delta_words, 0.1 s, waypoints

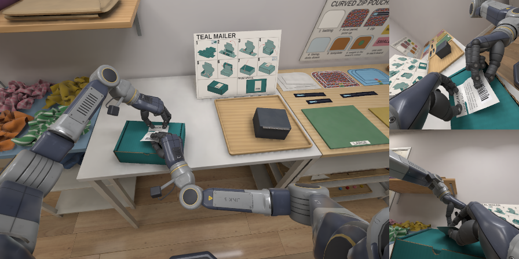R -142 484 383, -68 35 64, 13 -80 58, 0, tips 14 37 124, 16 54 125, 6 45 63, -10 42 56, -22 42 51. L -139 500 461, 6 100 1, -99 6 -11, 28, tips 15 -26 124, 23 -68 126, 6 -68 125, -10 -40 66, -21 -39 60. Base. Head -7 49. Camera 1411, 0 75 66, 100 0 0

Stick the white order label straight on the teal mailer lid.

R right 1 away 1 open 13t501488500i498511500m500499504r500499504l500499503 L right 1 down 7 near 1 tipaway 0 open 2t501501500i500500500m500500500r500500500l501500500 B500500500 E501500
